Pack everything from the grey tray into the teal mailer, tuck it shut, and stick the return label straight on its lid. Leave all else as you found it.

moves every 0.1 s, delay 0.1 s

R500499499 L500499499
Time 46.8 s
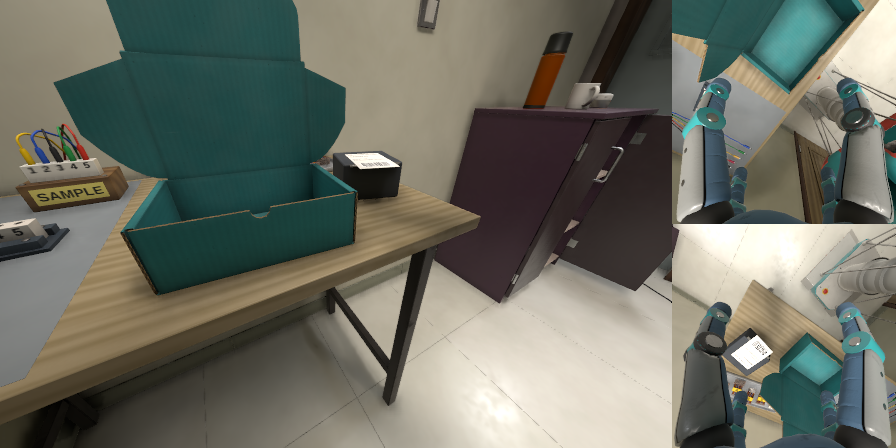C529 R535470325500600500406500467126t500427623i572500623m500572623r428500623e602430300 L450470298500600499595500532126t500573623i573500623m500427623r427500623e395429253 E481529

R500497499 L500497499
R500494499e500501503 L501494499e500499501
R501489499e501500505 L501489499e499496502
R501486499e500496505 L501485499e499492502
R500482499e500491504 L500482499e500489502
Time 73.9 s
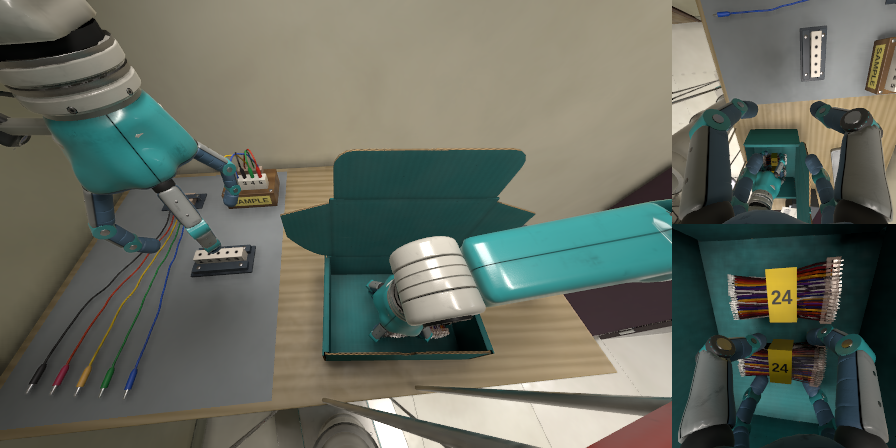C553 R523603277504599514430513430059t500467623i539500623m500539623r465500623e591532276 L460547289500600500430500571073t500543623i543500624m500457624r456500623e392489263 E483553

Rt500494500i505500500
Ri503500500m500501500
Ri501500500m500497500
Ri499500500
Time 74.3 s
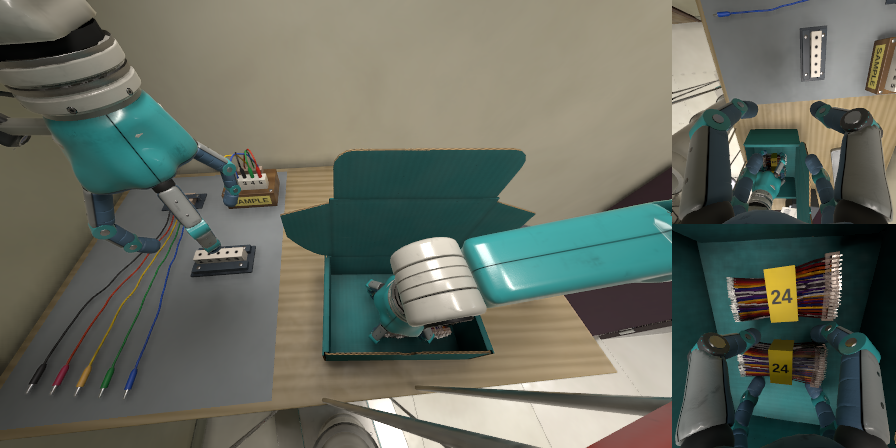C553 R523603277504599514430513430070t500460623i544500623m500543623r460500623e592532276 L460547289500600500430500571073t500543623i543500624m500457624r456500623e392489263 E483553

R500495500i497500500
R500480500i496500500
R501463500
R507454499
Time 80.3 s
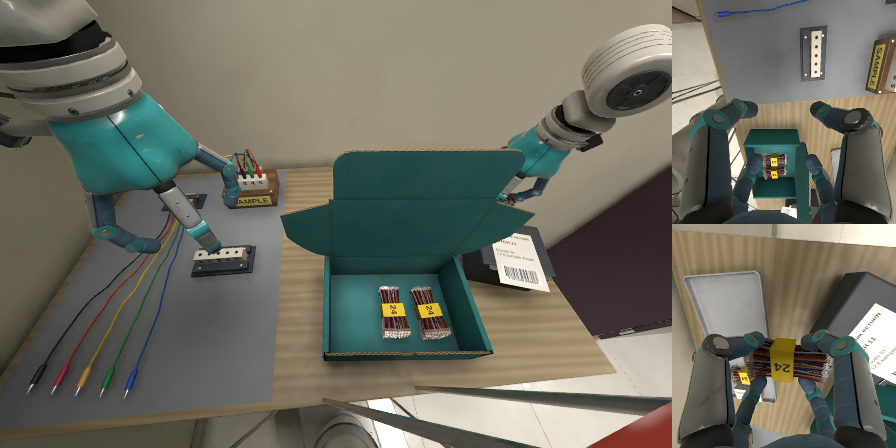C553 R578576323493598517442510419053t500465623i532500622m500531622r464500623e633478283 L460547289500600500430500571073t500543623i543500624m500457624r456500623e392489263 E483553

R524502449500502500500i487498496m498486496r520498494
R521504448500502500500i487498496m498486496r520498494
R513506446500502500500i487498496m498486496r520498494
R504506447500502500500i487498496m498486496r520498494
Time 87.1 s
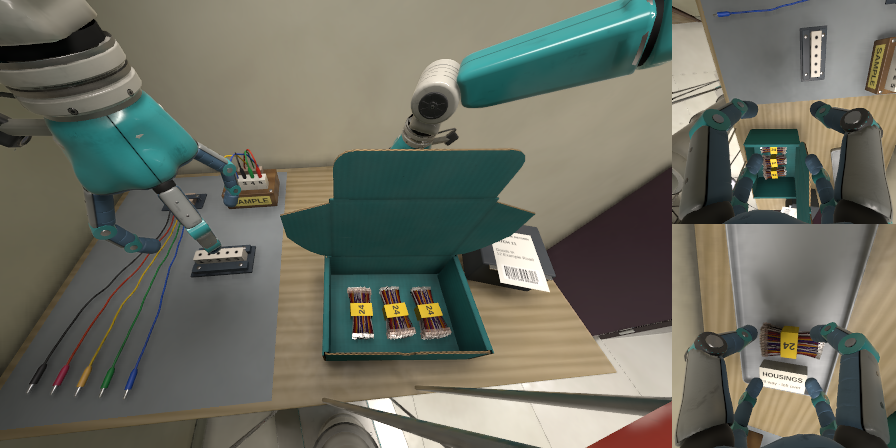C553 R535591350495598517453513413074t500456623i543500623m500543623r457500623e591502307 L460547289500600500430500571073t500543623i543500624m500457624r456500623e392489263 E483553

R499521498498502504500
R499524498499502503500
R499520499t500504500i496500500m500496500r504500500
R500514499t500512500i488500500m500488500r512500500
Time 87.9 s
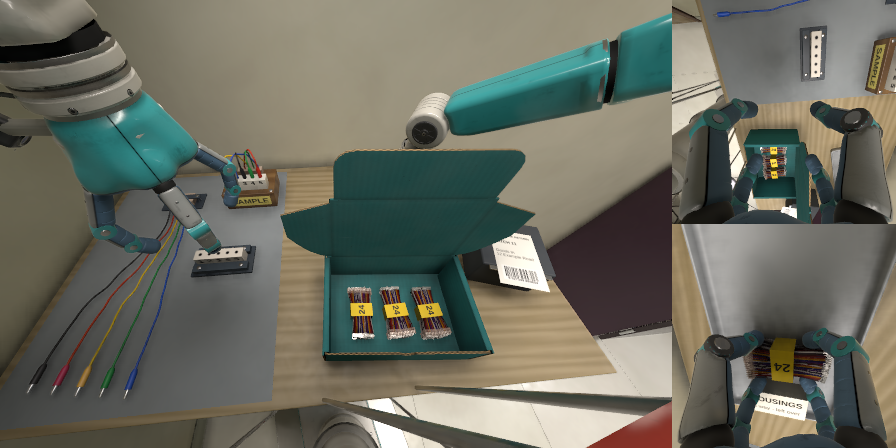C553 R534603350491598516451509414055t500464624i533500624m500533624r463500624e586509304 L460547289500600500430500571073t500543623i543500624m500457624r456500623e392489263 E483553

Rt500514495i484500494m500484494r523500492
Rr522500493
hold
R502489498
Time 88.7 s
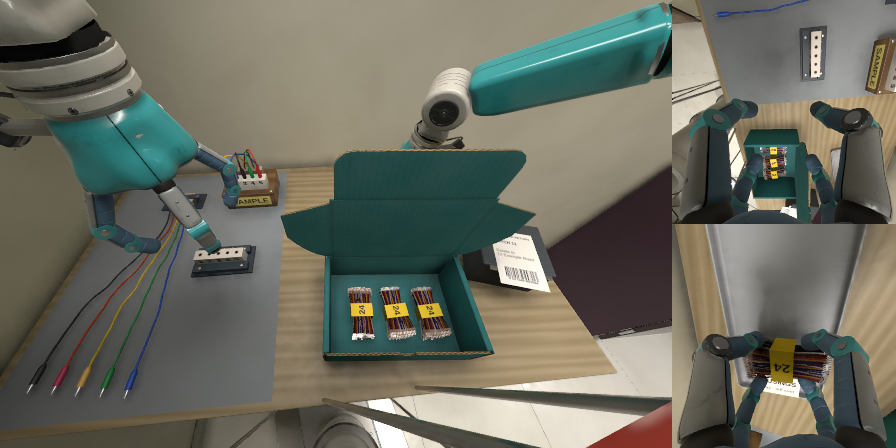C553 R539592347491598516451510413053t500465623i532500622m500531622r464500623e594503304 L460547289500600500430500571073t500543623i543500624m500457624r456500623e392489263 E483553

R545478471
R545481471500501500500i486499495m499486495r521499493
R545483470i486499495m499486495r521499493
R545483469i486499496m499486496r521499494
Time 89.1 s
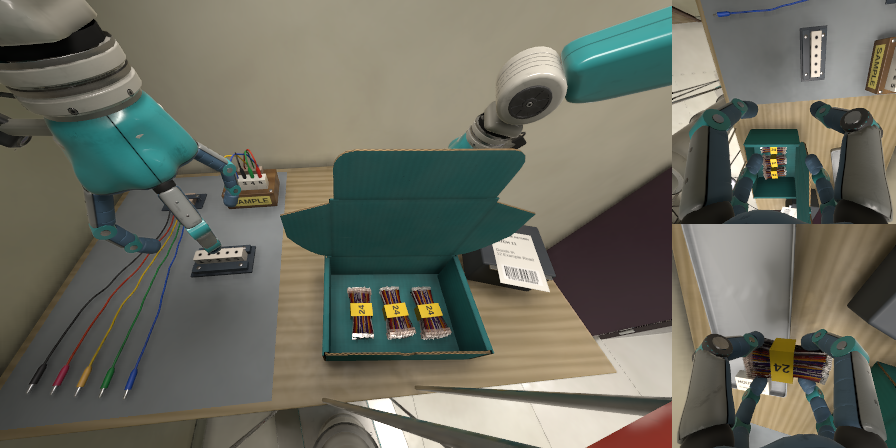C553 R561582333491598516450510414053t500465623i532500622m500531622r464500623e620491295 L460547289500600500430500571073t500543623i543500624m500457624r456500623e392489263 E483553

R544484467i486499496m499487496r520499494
R542486465499501500500i486499496m498487496r520499494
R539488461i486499496m498487496r520499494
R534491456i486498496m498487496r520498494
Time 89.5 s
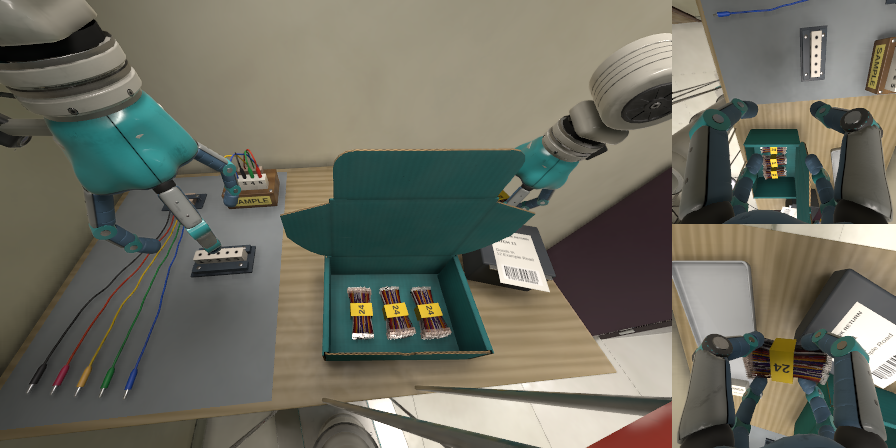C553 R579576318491598516449509415053t500465623i532500622m500531622r464500623e634478283 L460547289500600500430500571073t500543623i543500624m500457624r456500623e392489263 E483553

R528496452i486498496m498487496r520498493
R518501448i486498496m498487496r520498493
R507506446500501500500i486498496m498487496r520498493
R494509447i486498496m498487496r520498494
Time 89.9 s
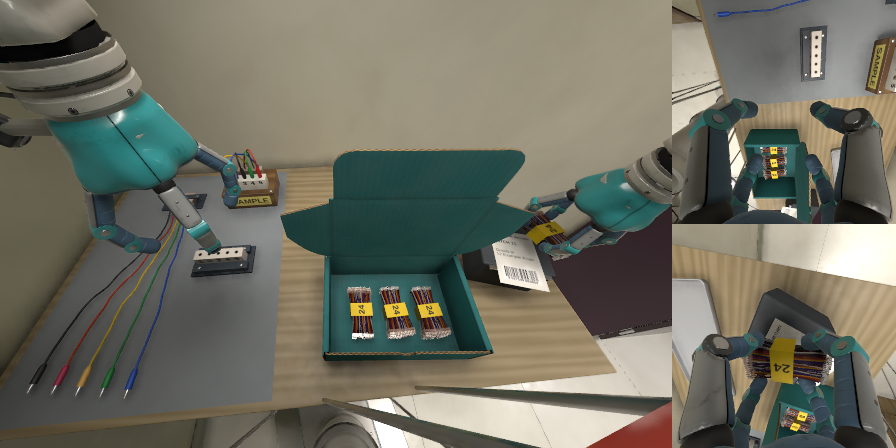C553 R587576299491598516449509415053t500465623i532500622m500531622r464500623e639472275 L460547289500600500430500571073t500543623i543500624m500457624r456500623e392489263 E483553

R481509451i486498496m498487496r520498494
R467507460i486498496m498487496r520498494
R456504470i486498496m498487496r520498494
R449501480500501500500i486498496m497487496r520498494
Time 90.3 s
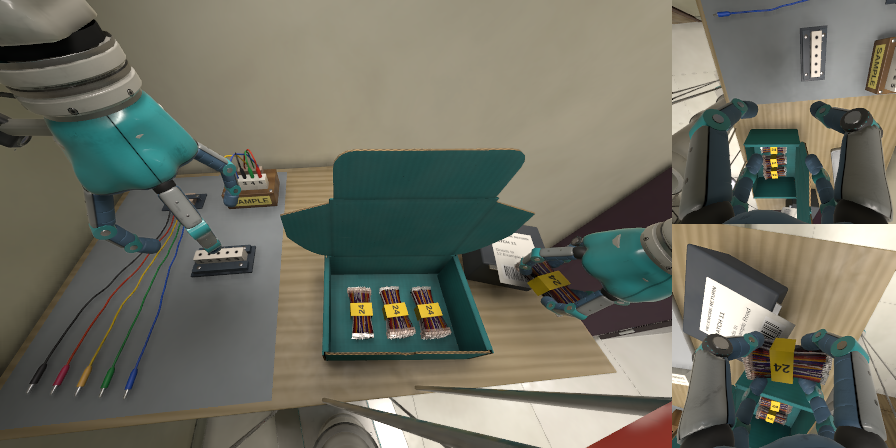C553 R577580280491598516448509415053t500465623i532500622m500531622r464500623e640482269 L460547289500600500430500571073t500543623i543500624m500457624r456500623e392489263 E483553

R445498489i486498496m497487496r520498494
R444496496i486497496m497487496r520498494
R444495500i486497496m497487496r520497494e458546518
R444495502500501500500i486497496m497487496r520497494e453542519
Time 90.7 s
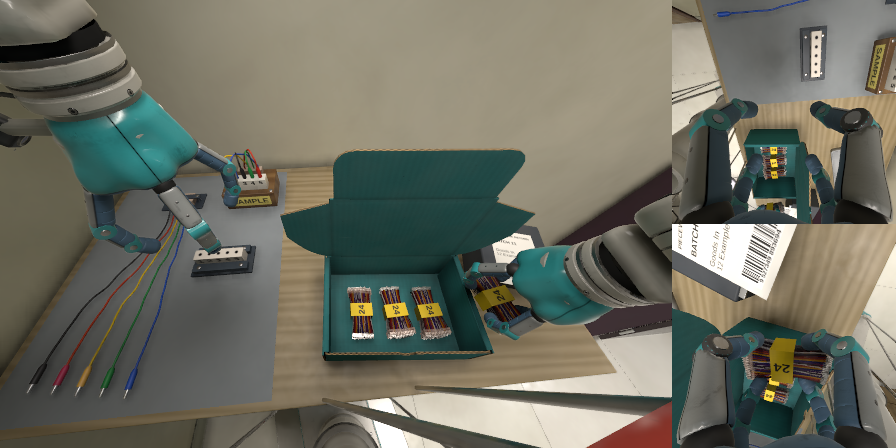C553 R553579276492598516447509416053t500465623i532500622m500531622r464500623e629504272 L460547289500600500430500571073t500543623i543500624m500457624r456500623e392489263 E483553

R444494503i486497496m497487496r520497494
R444495503i486497496m497487496r520497494
R444498503i486497496m497487496r520497494
R452511502500501500500i487497496m497487496r520497494
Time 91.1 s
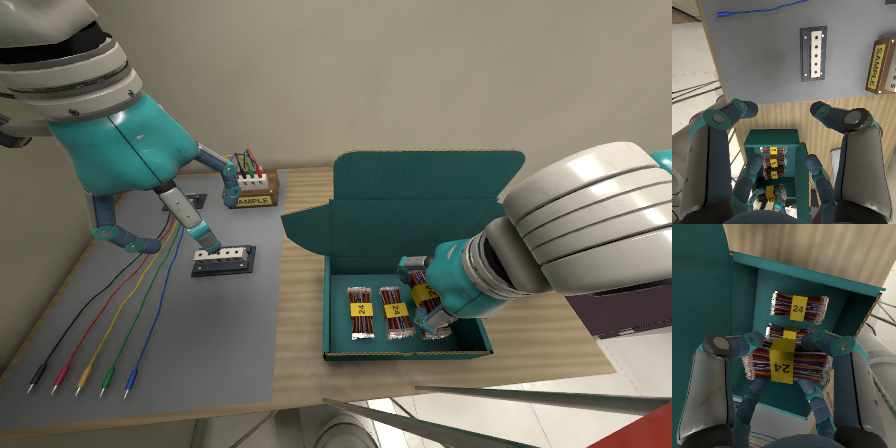C553 R529578277492598516447509416053t500465623i532500622m500531622r464500623e608521280 L460548289500600500430500571073t500543623i543500624m500457624r456500623e392489263 E483553

R467531502i487497496m497488496r520497494
R483541500i487497496m497488496r520497494
R495539499i487497496m497488496r520497494
R500528499t500507499i493498499m498494499r510498498
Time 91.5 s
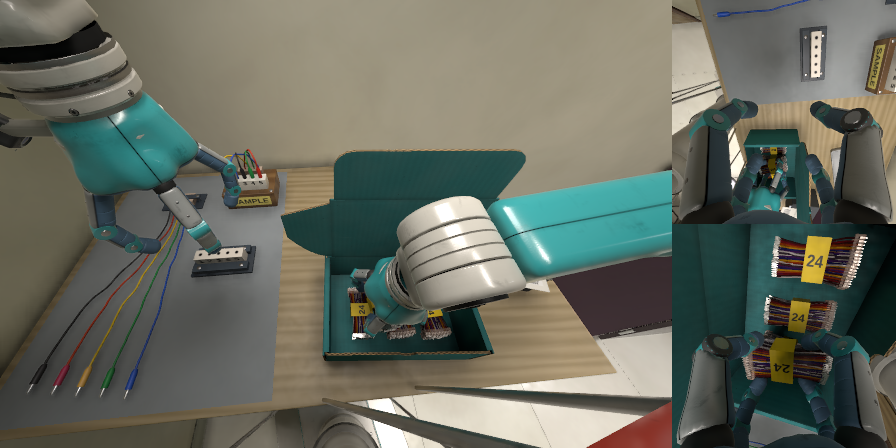C553 R516593278492598516446509416053t500465623i532500622m500531622r464500623e591530279 L460548289500600500430500571073t500543623i543500624m500457624r456500623e392489263 E483553

R501514499t500499500i499500500m500499500r501500500
R500503499t500499500i501500500m500501500r499500500
Rt500498500i503500500m500502500r498500500
Rt500497500i504500500m500503500r497500500
Ri503500500m500503500
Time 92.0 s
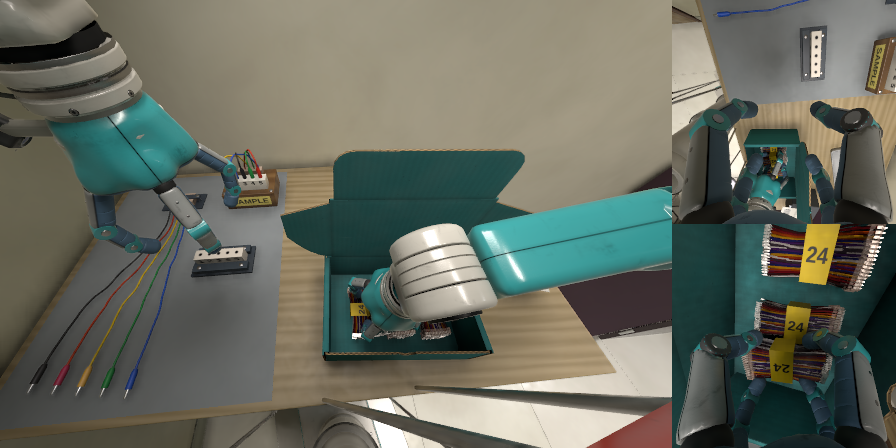C553 R516597278492598516446509416059t500461623i535500623m500534622r461500623e591531278 L460548289500600500430500571073t500543623i543500624m500457624r456500623e392489263 E483553

Rt500498500r498500500
hold
Rt500501500i502500500m500503500r501500500
R500488500t500501500i503500500m500504500r501500500
R500471500t500500501r500500501
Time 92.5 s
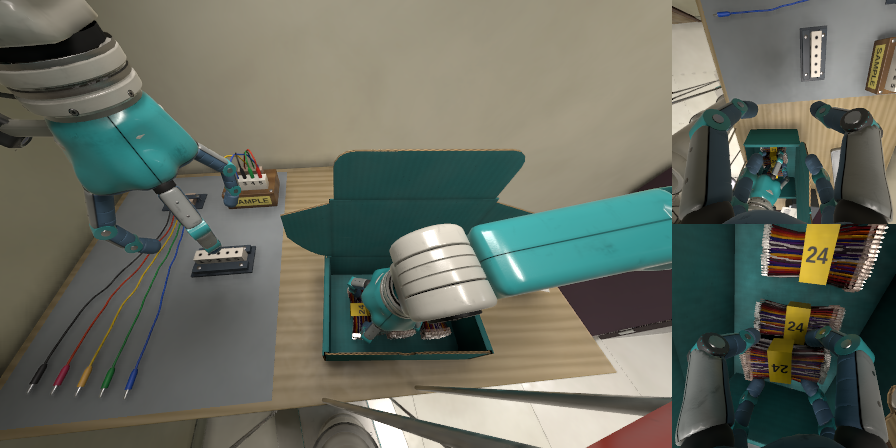C553 R516595278492598516446509416064t500460623i538500623m500538622r460500623e591530279 L460548289500600500430500571073t500543623i543500624m500457624r456500623e392489263 E483553

R497457499t500499500r499500500
R492450497i502500501m500502501
R486448496t500496500i505500501m500504501r496500500
R481448494499500500500
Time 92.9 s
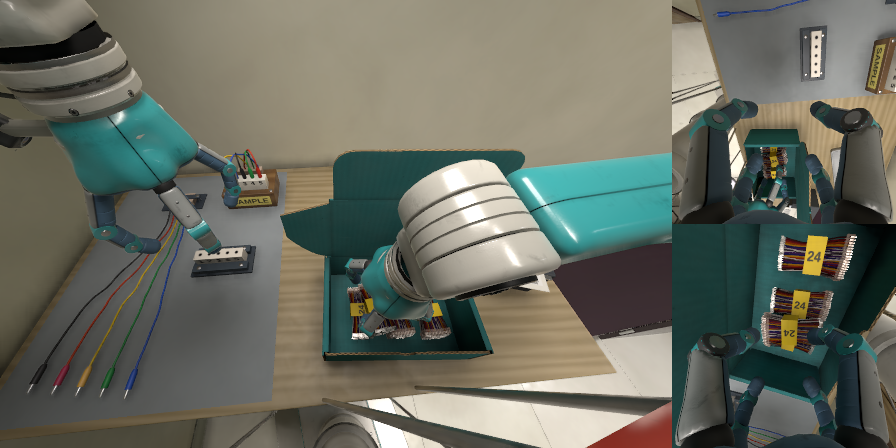C553 R513575277492598516446509416069t500459623i541500623m500541623r459500623e588528284 L460548289500600500430500571073t500543623i543500624m500457624r456500623e392489263 E483553

R478449493i503500500m500503500
R477450493499500501500r499500500e460489524
R476449494e456476535
R477449497499500500500e455466538
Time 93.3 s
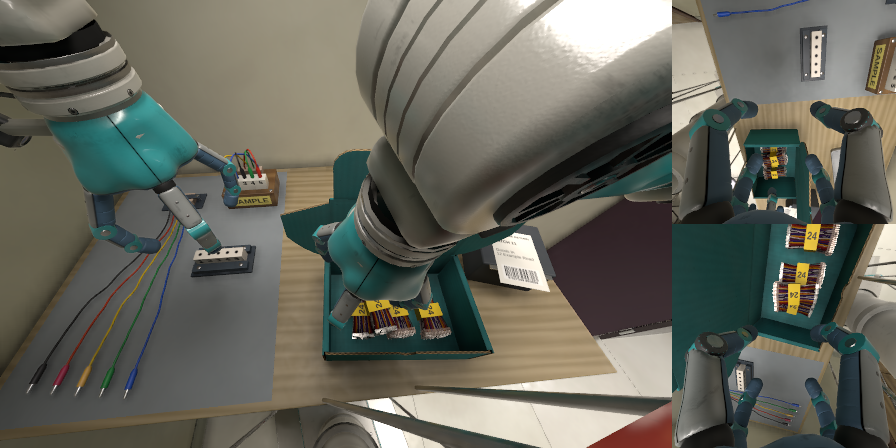C553 R503553275491598515446507416074t500456623i544500623m500544623r456500623e572523294 L460547289500600500430500571073t500543623i543500624m500457624r456500623e392489263 E483553

R478450502e458458537
R479450507499500500500e465450536
R482453517e477443534
R486458528499500500500e492439532
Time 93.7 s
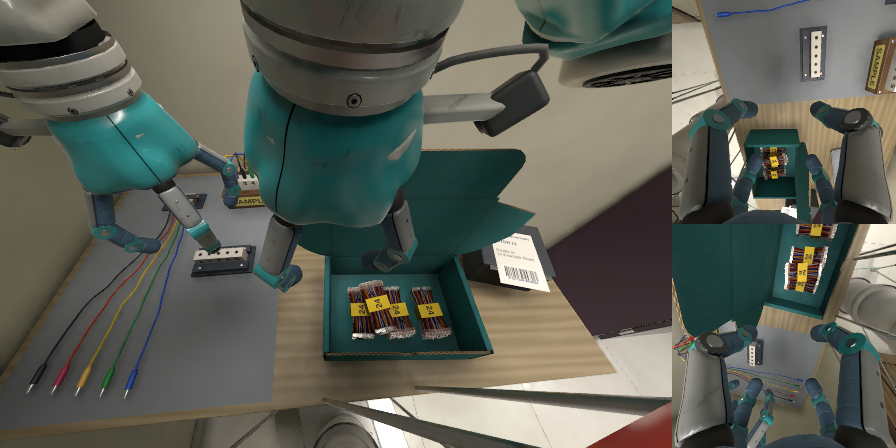C553 R495535277491599514446507416074t500456623i544500623m500544623r456500623e559508306 L460547289500600500430500571073t500543623i543500624m500457624r456500623e392489263 E483553

R491467539e509439529
R497476547498499501500e521446521
R502487551e528466512
R506498552
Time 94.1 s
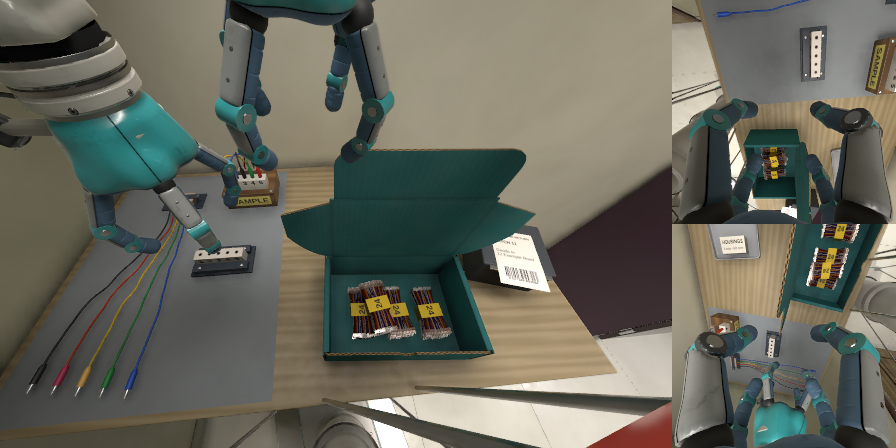C553 R492523295491599512447505416074t500456623i544500623m500544623r456500623e561483318 L460547289500600500430500571073t500543623i543500624m500457624r456500623e392489263 E483553

R510511550
R513522546499500500500
R515530540
R516536535e520520493
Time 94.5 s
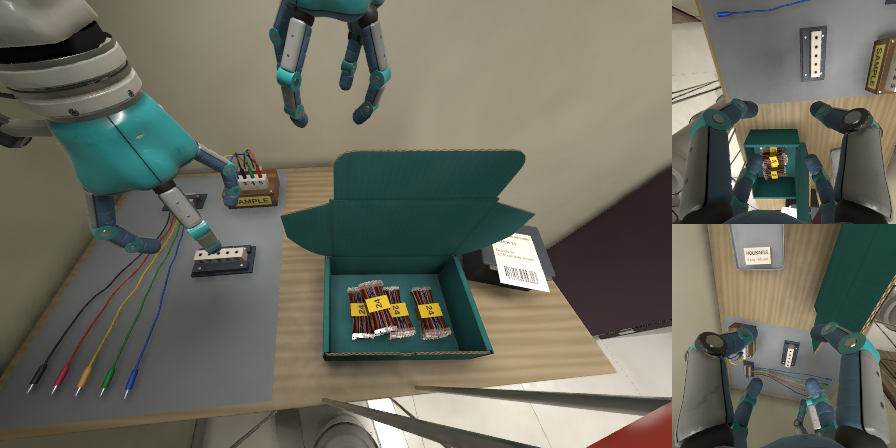C553 R497531318490599510447503415074t500456623i544500623m500544623r456500623e575482318 L460548289500600500430500571073t500543623i543500624m500457624r456500623e392489263 E483553

R517540530500500500500e518524491
R517543527e515521491
R517544523499500501500
R517545521
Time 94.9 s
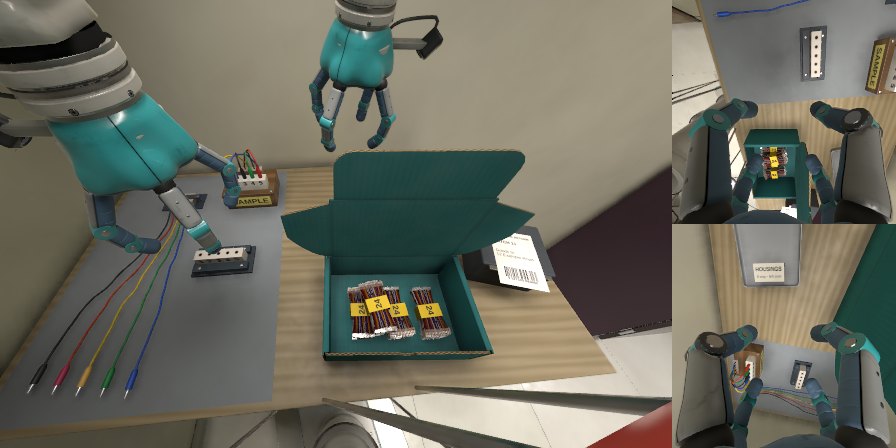C553 R503548330490599509447503415074t500456623i544500623m500544623r456500623e580489315 L460548289500600500430500571073t500543623i543500624m500457624r456500623e392489263 E483553

R517547519500499500500
R516547519500499500500
R516547518
R517546518499500500500
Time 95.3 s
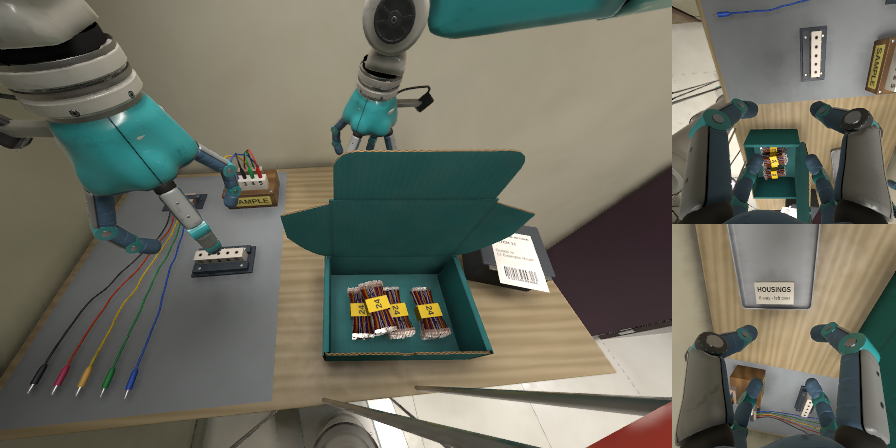C553 R510569338490599508448501415074t500456623i544500623m500544623r456500623e583497311 L460548289500600500430500571073t500543623i543500624m500457624r456500623e392489263 E483553

R517546519
R516547518
R513534513
R506514505
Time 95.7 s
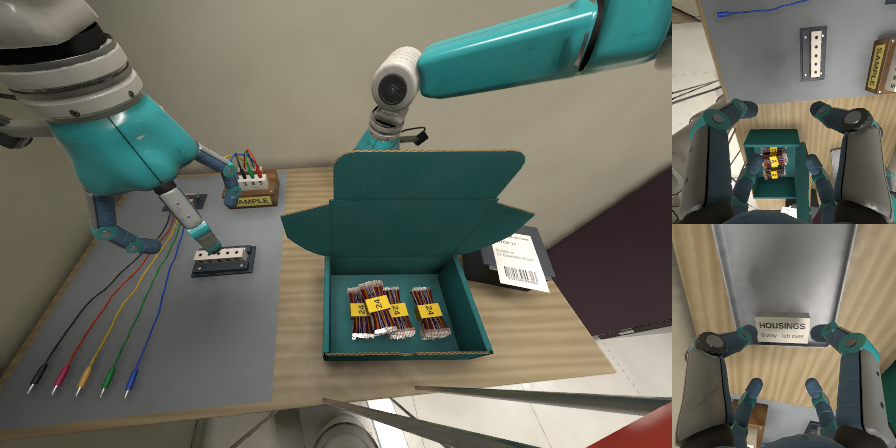C553 R518591347490599506448500415074t500456623i544500623m500544623r456500623e579507307 L460548289500600500430500571073t500543623i543500624m500457624r456500623e392489263 E483553

hold
R500498499
hold
R500505500
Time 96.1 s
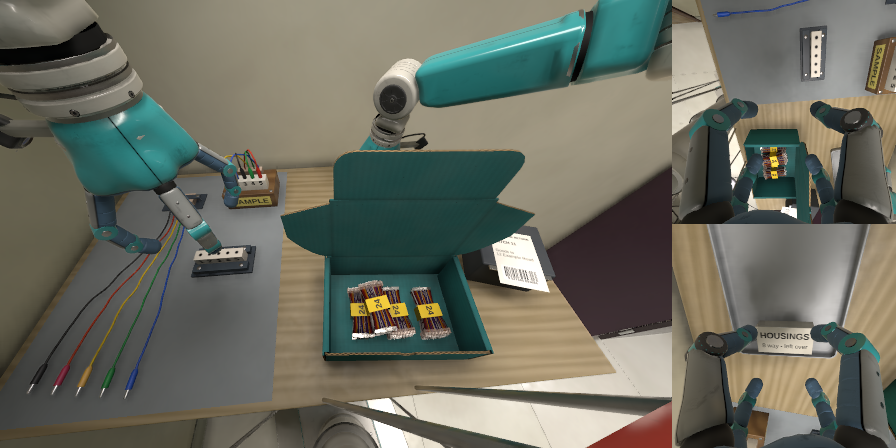C553 R518591347490599507448500415074t500456623i544500623m500544623r456500623e578507307 L460548289500600500430500571073t500543623i543500624m500457624r456500623e392489263 E483553

R499517500
R499523499
R500522499
R500516499
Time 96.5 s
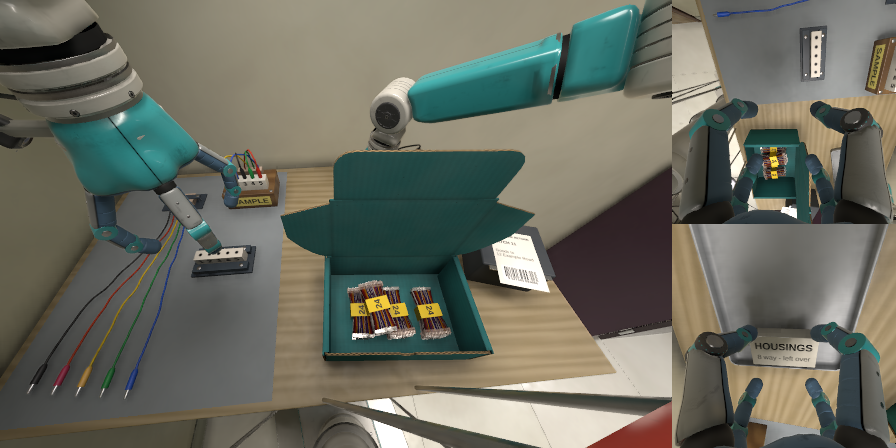C553 R518600347490599507448500415074t500456623i544500623m500544623r456500623e573511304 L460548289500600500430500571073t500543623i543500624m500457624r456500623e392489263 E483553

R500510499
R500504499
R501504499500500500500
hold
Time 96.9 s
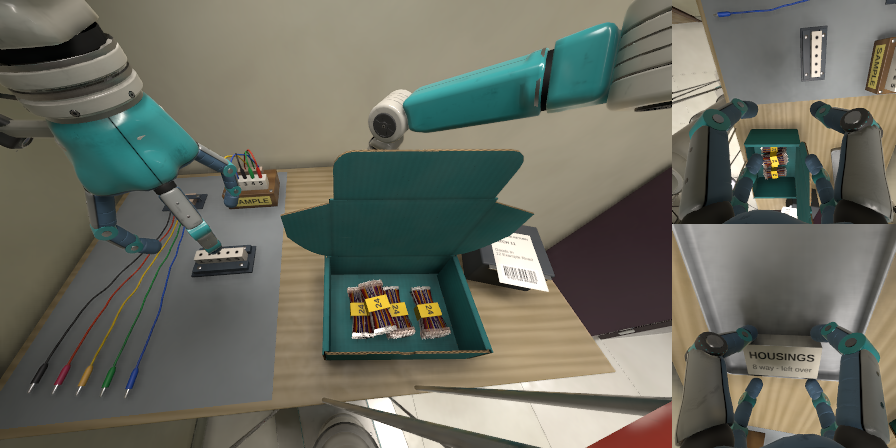C553 R517602348489599506448499415074t500456623i544500623m500543622r456500623e571512304 L460548289500600500430500571073t500543623i543500624m500457624r456500623e392489263 E483553

R501503500
Rt500501500i499500500m500499502r501500500
R501501499t500505500i495500500m500495502r505500500
R501498499m500495501
R501498500t500505500i495500500m500495501r505500500
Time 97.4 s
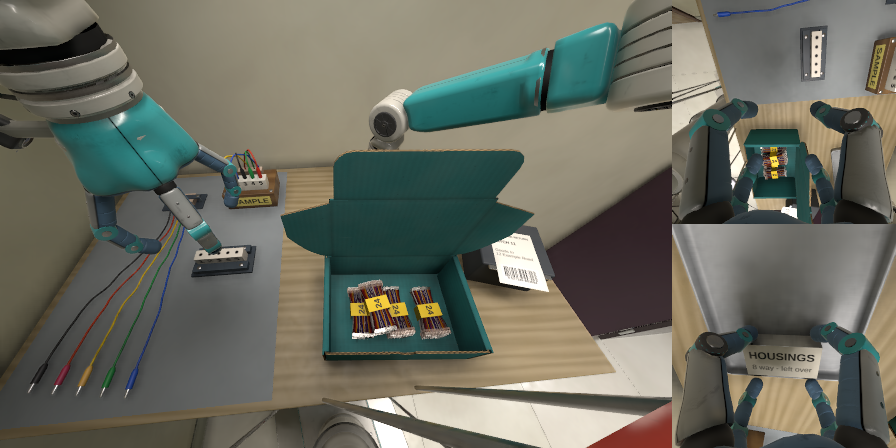C553 R517602348488599506448499415072t500457623i543500623m500543623r457500623e571512304 L460548289500600500430500571073t500543623i543500624m500457624r456500623e392489263 E483553

Rt500505500i495500500m500495500r505500500
Rt500506500i495500500m500495500r505500500
Rt500506500i495500500m500495500r505500500
R502487498t500501500i494500500m500495500r501500500
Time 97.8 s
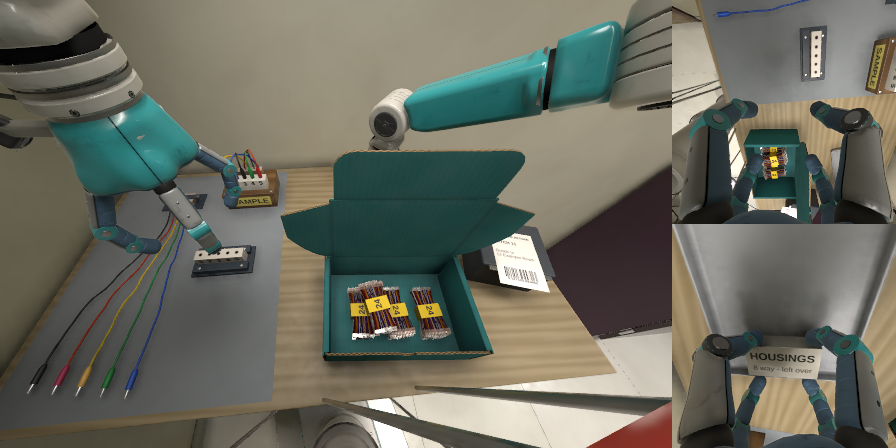C553 R518602347489599506448500415059t500464624i537500623m500537623r463500623e572512304 L460548289500600500430500571073t500543623i543500624m500457624r456500623e392489263 E483553

R504468498t500504499i495500499m500495499r506500499
R517461495t500510497i487500496m500487496r514500496
R535467488t500515495i480500493m500480493r522500493
R548476483t500513495i480500493m500479493e555481496
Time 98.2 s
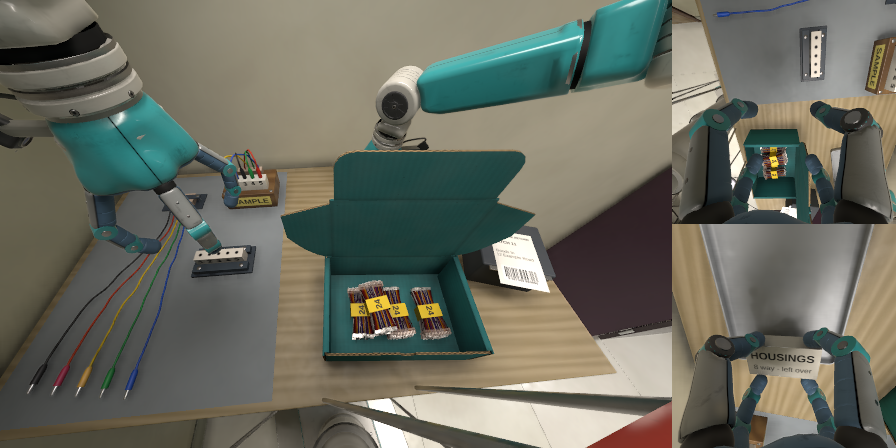C553 R521592346489599507448500415054t500468623i534500623m500535623r467500623e581507306 L460548289500600500430500571073t500543623i543500624m500457624r456500623e392489263 E483553

R551481483t500507498r510500497
R551484482m500481494r503500499
R552485482t500500501
R552485481500501500500
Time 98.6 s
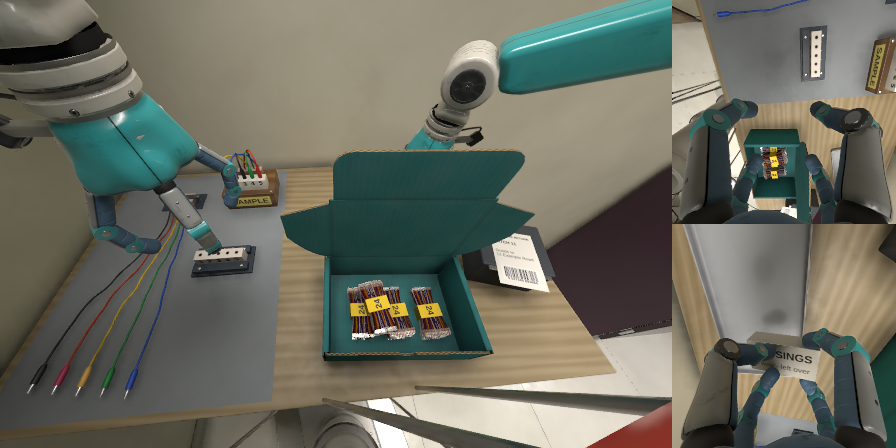C553 R542583339489599507448500415040t500480619i533500623m500534622r484500617e605499302 L460548289500600500430500571073t500543623i543500624m500457624r456500623e392489263 E483553

R551486479
R549487475r499500501
R547489471
R543491466t500500499
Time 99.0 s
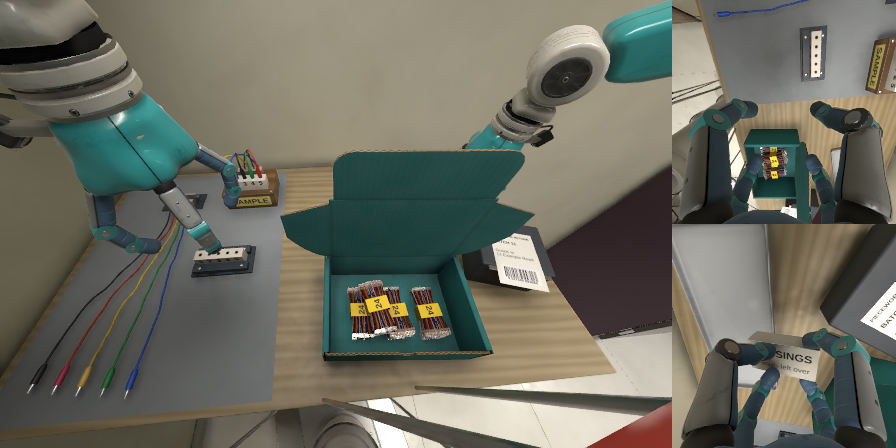C553 R567577329489599507447501415041t500480620i533500623m500534622r484500618e627486289 L460548289500600500430500571073t500543623i543500624m500457624r456500623e392489263 E483553

R540493461
R534497455
R526501451
R518504448499500500500
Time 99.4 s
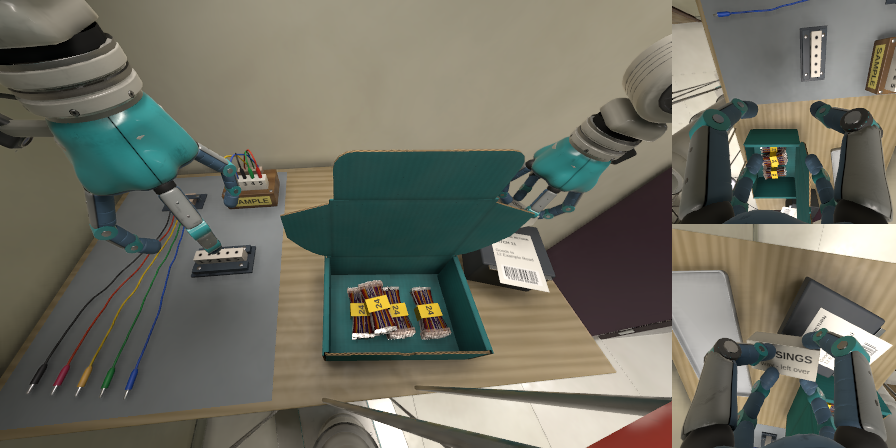C553 R583576311489599507447501415041t500480619i533500623m500534622r484500618e638475277 L460548289500600500430500571073t500543623i543500624m500457624r456500623e392489263 E483553

R512506445
R501506445
R488505447
R473503456
